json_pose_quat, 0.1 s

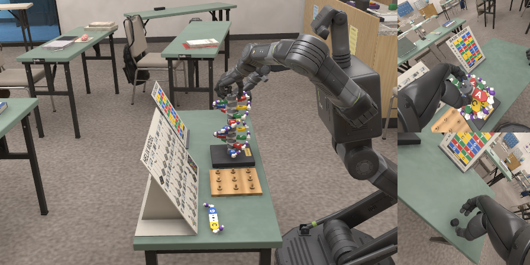R 386 -440 60, -1 0 -100, 98 21 -1, 38, tips 15 20 124, 24 73 125, 6 73 125, -10 40 66, -21 39 59. L 461 -27 274, -11 -28 -95, -94 35 0, 45, tips 15 -17 124, 24 -76 126, 6 -80 125, -10 -41 62, -22 -39 57. Base. Camera 553 1537 821, 2 -91 -41, -100 -1 -3
{"right": {"position": [0.386, -0.440, 0.060], "rotation": [0.003, -0.630, -0.777, 0.002], "gripper": 0.038, "thumb": [0.015, 0.020, 0.124], "index": [0.024, 0.073, 0.125], "middle": [0.006, 0.073, 0.125], "ring": [-0.010, 0.040, 0.066], "little": [-0.021, 0.039, 0.059]}, "left": {"position": [0.461, -0.027, 0.274], "rotation": [0.127, 0.562, -0.813, 0.087], "gripper": 0.045, "thumb": [0.015, -0.017, 0.124], "index": [0.024, -0.076, 0.126], "middle": [0.006, -0.080, 0.125], "ring": [-0.010, -0.041, 0.062], "little": [-0.022, -0.039, 0.057]}, "base": [0.000, 0.000, 0.000]}

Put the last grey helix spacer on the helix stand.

{"left": {"position": [0.462, -0.023, 0.279], "rotation": [0.128, 0.562, -0.813, 0.087], "gripper": 0.043, "thumb": [0.015, -0.020, 0.124], "index": [0.024, -0.074, 0.126], "middle": [0.006, -0.077, 0.125], "ring": [-0.010, -0.041, 0.066], "little": [-0.022, -0.039, 0.060]}}
